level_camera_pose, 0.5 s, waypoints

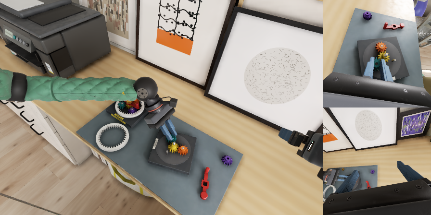R 322 327 206, 29 67 68, 90 6 -44, 110. L 56 613 424, 48 78 -39, -63 0 -78, 18. Camera 685, 2 73 68, 100 -3 0
R581582301529567568590506456110 L514653356548578461437500422018

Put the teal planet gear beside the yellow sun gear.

R580582301 L514656356548578461437500422011
